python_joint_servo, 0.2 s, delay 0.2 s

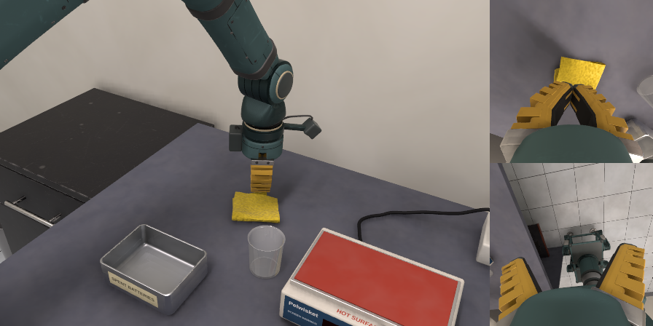R joints -35 42 -4 88 -16 61 41, 529 76 263, 0 0 -100, 0 -100 0, 87. L joints 53 35 -25 91 13 38 -52, 232 694 59, 0 0 -100, 49 -87 0, 0. Torso joints 109. Camera 530 104 537, -41 73 -56, 87 50 2
right.servo_j([-0.607, 0.737, -0.073, 1.537, -0.283, 1.073, 0.710])
right.gripper.move(0.087)
left.servo_j([0.932, 0.615, -0.442, 1.585, 0.231, 0.665, -0.901])
left.gripper.move(0.000)
torso.move(0.109)

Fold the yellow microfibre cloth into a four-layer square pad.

left.servo_j([0.983, 0.669, -0.422, 1.513, 0.248, 0.682, -0.929])
left.gripper.move(0.045)
